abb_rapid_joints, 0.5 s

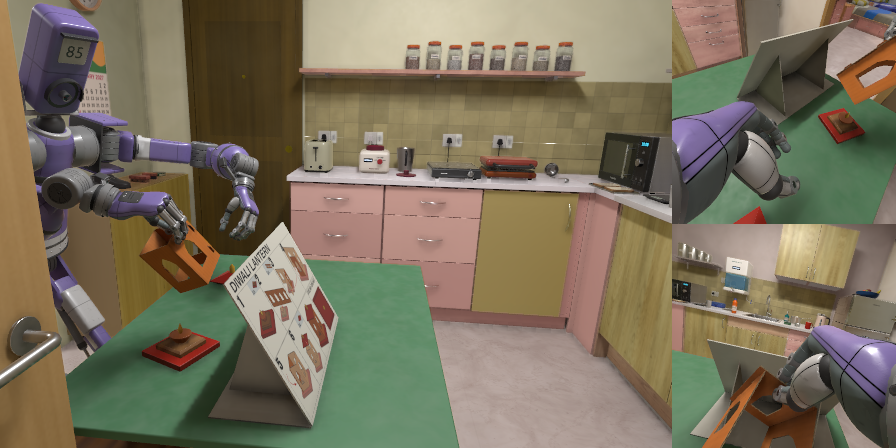R joints 69 37 -20 97 57 -54 21, 655 -170 1045, 35 50 -79, 88 10 46, 0, tips 15 39 124, 21 49 125, 4 50 125, -12 48 122. L joints 105 51 -80 87 104 -54 28, 566 135 959, -33 -52 -79, -94 27 21, 33, tips 15 -23 124, 21 -71 125, 4 -71 125, -12 -71 122. Torso joints 413. Base. Camera 1266 -891 1303, -33 91 -25, 94 35 2
T_ROB_R: MoveAbsJ [69.3,37.3,-20.0,97.1,56.8,-53.7,20.7], vmax, fine, tool0;
T_ROB_R: g_MoveTo 0.0;
T_ROB_R: Set_thumb [15.5,38.7,124.0];
T_ROB_R: Set_index [21.1,49.5,124.8];
T_ROB_R: Set_middle [4.1,49.5,124.9];
T_ROB_R: Set_ring [-12.3,48.0,121.9];
T_ROB_L: MoveAbsJ [104.8,51.5,-80.1,87.2,104.1,-54.2,27.6], vmax, fine, tool0;
T_ROB_L: g_MoveTo 33.3;
T_ROB_L: Set_thumb [14.9,-22.7,124.1];
T_ROB_L: Set_index [21.4,-70.7,125.5];
T_ROB_L: Set_middle [3.6,-71.1,125.0];
T_ROB_L: Set_ring [-12.2,-70.7,122.1];
Set_torso [413.2];
Set_base [0.0,0.0,0.0];

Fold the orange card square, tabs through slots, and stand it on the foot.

T_ROB_R: MoveAbsJ [84.5,29.7,-35.6,86.0,38.0,-77.6,30.4], vmax, fine, tool0;
T_ROB_R: Set_thumb [17.6,63.7,112.9];
T_ROB_R: Set_index [19.1,28.0,113.1];
T_ROB_R: Set_middle [4.5,46.7,124.1];
T_ROB_R: Set_ring [-11.9,44.4,119.7];
T_ROB_L: MoveAbsJ [103.1,63.3,-90.4,107.0,69.3,-44.8,33.0], vmax, fine, tool0;
T_ROB_L: g_MoveTo 33.0;
T_ROB_L: Set_thumb [14.9,-23.3,124.4];
T_ROB_L: Set_index [21.4,-70.6,125.4];
T_ROB_L: Set_middle [3.7,-71.1,124.9];
Set_base [0.0,0.1,0.0];
